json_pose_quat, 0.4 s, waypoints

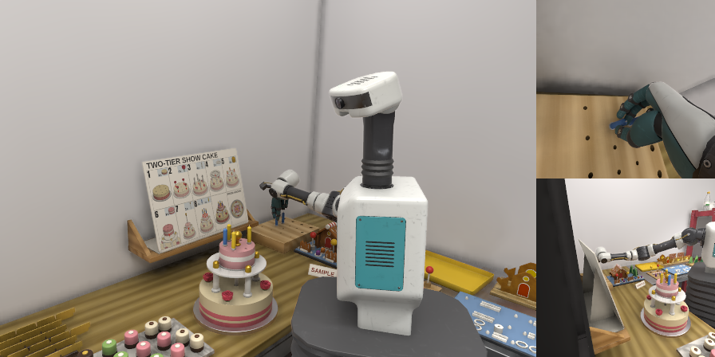R 390 -816 94, 1 -3 -100, 43 -90 3, 8, tips 15 33 125, 24 58 125, 7 54 126, -10 40 66, -22 39 60. Base. Camera 69 837 691, 21 -95 -25, -97 -23 4
{"arm": {"position": [0.390, -0.816, 0.094], "rotation": [0.014, 0.975, 0.223, 0.000], "gripper": 0.008, "thumb": [0.015, 0.033, 0.125], "index": [0.024, 0.058, 0.125], "middle": [0.007, 0.054, 0.126], "ring": [-0.010, 0.040, 0.066], "little": [-0.022, 0.039, 0.060]}, "base": [0.000, 0.000, 0.000]}

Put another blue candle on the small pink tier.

{"arm": {"position": [0.388, -0.813, 0.118], "rotation": [0.008, 0.974, 0.226, -0.006], "gripper": 0.000, "thumb": [0.015, 0.040, 0.123], "index": [0.023, 0.057, 0.125], "middle": [0.006, 0.050, 0.124], "ring": [-0.010, 0.040, 0.063], "little": [-0.021, 0.039, 0.057]}}
